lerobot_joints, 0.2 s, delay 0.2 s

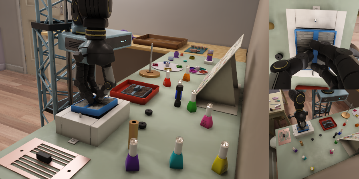R joints 24 27 -24 124 22 30 108, 448 -380 107, 4 -4 -100, -99 -14 -3, 6, tips 0 -13 174, 30 -2 174, 0 17 179, -30 2 175. Torso joints 483. Camera 921 -913 407, -49 79 -36, 84 54 6
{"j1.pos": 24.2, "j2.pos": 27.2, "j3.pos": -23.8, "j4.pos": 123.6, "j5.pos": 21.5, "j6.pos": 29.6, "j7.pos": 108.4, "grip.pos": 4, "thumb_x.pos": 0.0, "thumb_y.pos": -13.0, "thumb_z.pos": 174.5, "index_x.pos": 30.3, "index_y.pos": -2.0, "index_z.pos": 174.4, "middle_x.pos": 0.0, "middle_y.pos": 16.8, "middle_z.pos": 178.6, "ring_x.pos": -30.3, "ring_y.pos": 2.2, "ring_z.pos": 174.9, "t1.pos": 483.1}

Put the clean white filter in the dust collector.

{"j1.pos": 25.5, "j2.pos": 28.8, "j3.pos": -22.6, "j4.pos": 122.9, "j5.pos": 22.7, "j6.pos": 29.8, "j7.pos": 107.2, "grip.pos": 0, "thumb_x.pos": 0.0, "thumb_y.pos": -4.0, "thumb_z.pos": 170.5, "index_x.pos": 30.3, "index_y.pos": -2.4, "index_z.pos": 174.3, "middle_x.pos": 0.0, "middle_y.pos": 1.8, "middle_z.pos": 172.6, "ring_x.pos": -30.3, "ring_y.pos": 2.0, "ring_z.pos": 174.9, "t1.pos": 482.8}
